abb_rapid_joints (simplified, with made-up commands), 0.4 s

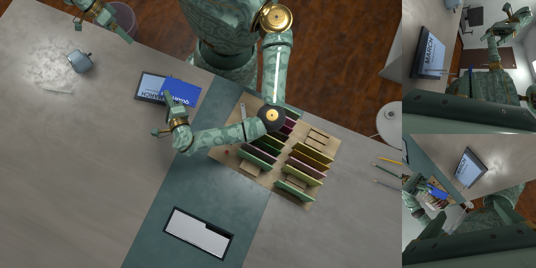R joints 86 65 -48 122 -89 103 -138, 415 -189 986, -12 62 -77, -28 -77 -57, 110. L joints 95 37 -91 82 -43 90 -50, 493 50 922, -53 -83 -18, -35 1 94, 3. Torso joints 183. Base. Camera 765 429 1991, -20 -17 -96, -59 81 -2
T_ROB_R: MoveAbsJ [85.9,65.3,-47.9,122.3,-89.2,102.9,-138.1], v10, fine, tool0;
T_ROB_R: g_MoveTo 110.0;
T_ROB_L: MoveAbsJ [95.1,36.8,-90.7,81.6,-43.2,90.2,-50.4], v10, fine, tool0;
T_ROB_L: g_MoveTo 2.5;
Set_torso [182.7];
Set_base [0.0,0.0,0.0];

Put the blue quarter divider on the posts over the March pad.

T_ROB_R: MoveAbsJ [85.7,65.4,-48.0,122.2,-89.1,102.7,-138.2], v10, fine, tool0;
T_ROB_L: MoveAbsJ [89.2,22.6,-90.2,71.4,-34.9,85.0,-45.7], v300, fine, tool0;
T_ROB_L: g_MoveTo 0.4;
Set_torso [183.8];
